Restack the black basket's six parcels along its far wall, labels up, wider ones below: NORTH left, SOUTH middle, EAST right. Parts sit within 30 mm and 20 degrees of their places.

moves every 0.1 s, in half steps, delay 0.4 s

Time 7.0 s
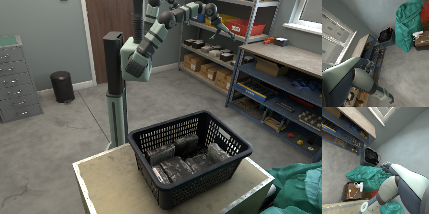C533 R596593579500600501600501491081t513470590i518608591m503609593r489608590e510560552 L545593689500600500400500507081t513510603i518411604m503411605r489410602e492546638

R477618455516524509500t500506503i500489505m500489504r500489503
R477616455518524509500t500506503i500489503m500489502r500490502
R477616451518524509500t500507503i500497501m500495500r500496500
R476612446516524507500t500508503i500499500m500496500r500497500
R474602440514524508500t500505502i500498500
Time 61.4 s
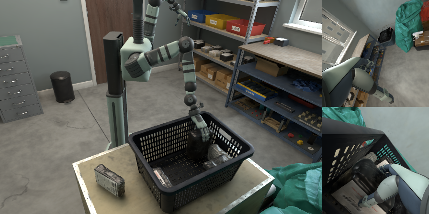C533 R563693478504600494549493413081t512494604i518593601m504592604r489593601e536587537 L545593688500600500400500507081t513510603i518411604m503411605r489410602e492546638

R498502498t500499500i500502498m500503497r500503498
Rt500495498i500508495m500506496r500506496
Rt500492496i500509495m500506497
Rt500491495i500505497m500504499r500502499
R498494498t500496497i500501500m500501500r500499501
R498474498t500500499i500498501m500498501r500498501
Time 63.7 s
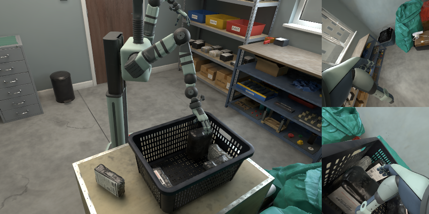C533 R562681478504600495549494413081t513482599i518597600m503597601r489598598e530576536 L545593688500600500400500507081t513510603i518411604m503411605r489410602e492546638

R446488408511436524500i500499500m500497501r500497500
R449488410511432524500m500498500r500498500
R445492411510432522500i500502499
R438498408511432516500t500503501
R430506409510432510500t500507501i500505498r500499500
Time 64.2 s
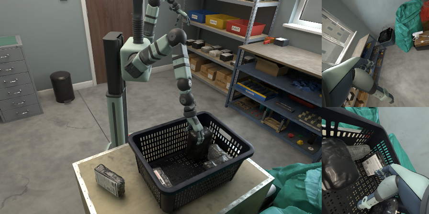C533 R548680458483599504570514430080t513491604i517583606m504585605r489586602e521571508 L545593688500600500400500507081t513510603i518411604m503411605r489410602e492546638

R422512409509430502500t500513502i500502500m500498500
R418516410510430498500t500501500i500505498m499500500
R421524415509436496500t500496499m500501500
R427530424509442494500i500501499m500501500
R445532443507458495500
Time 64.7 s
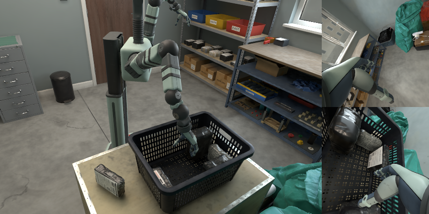C533 R531679432465594496593535489074t513495605i517580607m504583605r490584602e510579484 L545593688500600500400500507081t513510603i518411604m503411605r489410602e492546638

R462530462504474497500t500499500
R483524483500488498500
R493516497
R500508502
hold
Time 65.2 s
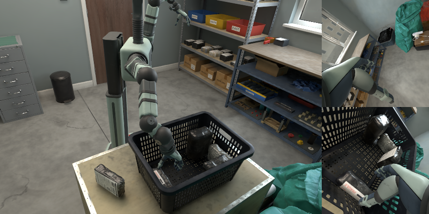C533 R514685413472595488587530539074t513496604i517583605m503583605r490584602e487603462 L545593688500600500400500507081t513510603i518411604m503411605r489410602e492546638

hold
hold
hold
hold
R499496506
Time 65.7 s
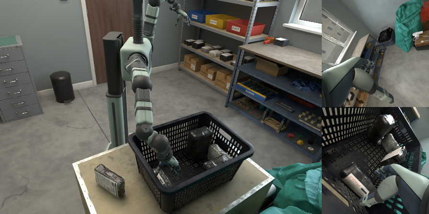C533 R511690409474596486584529546075t513496604i517583605m503583605r490584602e484610460 L545593688500600500400500507081t513510603i518411604m503411605r489410602e492546638

R499496506
hold
hold
R495514507
R490530512500498500500
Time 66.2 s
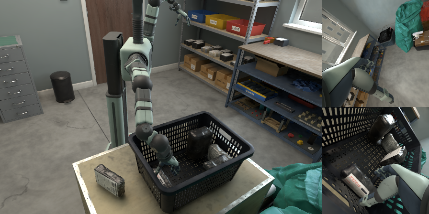C533 R511690409474596486584529546075t513496604i517583605m503583605r490584602e484610460 L545593688500600500400500507081t513510603i518411604m503411605r489410602e492546638

R490538512
R494536509
R497536505
R498534502
R498534502
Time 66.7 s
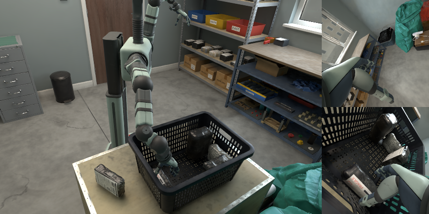C533 R510694411474596486584529546075t513496604i517583605m503583605r490584602e485610460 L545593688500600500400500507081t513510603i518411604m503411605r489410602e492546638

R498532502
R498520502
hold
hold
hold
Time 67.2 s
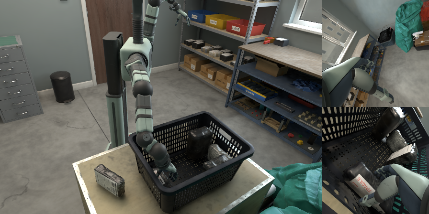C533 R510704411474596486584529546075t513496604i517583605m503583605r490584602e485616459 L545593688500600500400500507081t513510603i518411604m503411605r489410602e492546638

Rt500499500
hold
R498500500
hold
hold
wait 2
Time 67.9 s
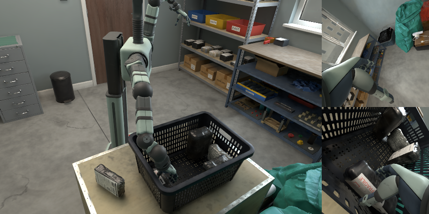C533 R510705411474596486584529546074t513496605i517583605m503583605r490584602e484617459 L545593688500600500400500507081t513510603i518411604m503411605r489410602e492546638

R496498503i500497500m500497500r500497500
Ri500495500m500495500r500495500
R496498503500500500500m500495500r500495500
Ri500496500m500495500r500495500
Ri501496500m500495500r500495500
Ri501496500m500495500r500495500
Ri500496500m500495500r500495500
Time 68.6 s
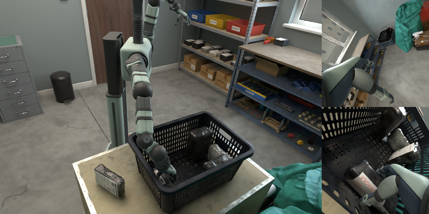C533 R510706411474596486584529546071t513497605i517580605m503580605r490581602e484618459 L545593688500600500400500507081t513510603i518411604m503411605r489410602e492546638

Ri500495500m500495500r500495500
Ri500495500m500501500r500495500
Rt500507501i500497500m500499500
Rt501520501i500492499m500495499r500498500
Rt501531500i499486499m500491499r500497500
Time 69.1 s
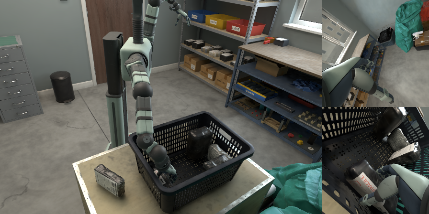C533 R510706411474596486584529546065t512497605i518574605m503574605r490574602e484618459 L545593688500600500400500507081t513510603i518411604m503411605r489410602e492546638

R503492506498500502500i499485499r500496500
R514474512495500507500t501527498i500482498m500489498r500495499
R528458519491498516500t501524498i500481498
R540450527483500530500t500521498i500481497m500488498r501493499
R548454538475500541500
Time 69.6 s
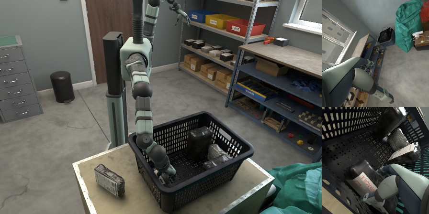C533 R509705411474596486584529546056t513503605i517572605m503572605r489571602e484618459 L545593688500600500400500507081t513510603i518411604m503411605r489410602e492546638

R553468543469500551500
R550486541469498553500
R543506535473498550500
R531526525476500543500t499523498m501491498
R517540515482500532500
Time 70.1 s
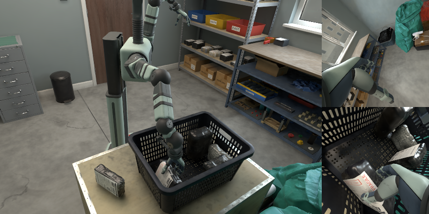C533 R518696416452584473573555541052t514505605i518570605m503570605r490569602e504604468 L545593688500600500400500507081t513510603i518411604m503411605r489410602e492546638

R506542509488500521500
R501532506492500512500
R501518504495500507500
hold
hold
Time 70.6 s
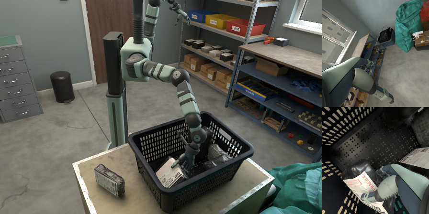C533 R525701422427553458547585526052t513505605i518570605m504570605r490569602e527611486 L545593688500600500400500507081t513510603i518411604m503411605r489410602e492546638

Rt498523498
hold
hold
hold
R498494502
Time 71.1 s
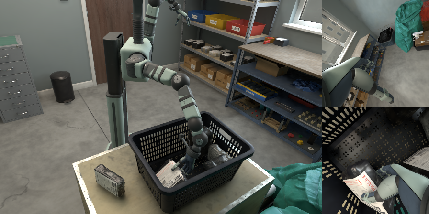C533 R526704422424549457543587523052t513505605i518570605m504570605r490569602e528618487 L545593688500600500400500507081t513510603i518411604m503411605r489410602e492546638

hold
hold
hold
R494516499495494507500
R489534496490490512500
R489540496492490510500
